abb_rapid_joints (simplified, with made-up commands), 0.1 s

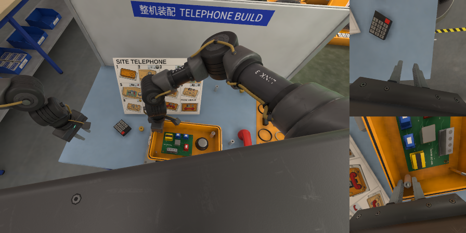R joints 74 -5 -116 86 -64 -15 108, 405 10 863, 0 0 -100, -96 28 0, 24. L joints 88 49 -124 117 -58 -16 30, 401 341 932, 0 0 -100, -83 55 0, 28. Torso joints 883. Base. Camera 111 -10 1558, 44 -8 -89, -17 -99 0
T_ROB_R: MoveAbsJ [73.9,-5.2,-116.3,86.2,-64.4,-14.5,108.3], v10, fine, tool0;
T_ROB_R: g_MoveTo 23.6;
T_ROB_L: MoveAbsJ [87.9,49.0,-123.9,116.6,-58.1,-16.4,29.7], v10, fine, tool0;
T_ROB_L: g_MoveTo 27.7;
Set_torso [882.9];
Set_base [0.0,0.0,0.0];

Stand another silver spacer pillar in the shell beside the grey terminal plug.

T_ROB_R: MoveAbsJ [73.9,-5.2,-116.3,86.2,-64.4,-14.6,108.3], v10, fine, tool0;
T_ROB_R: g_MoveTo 31.6;
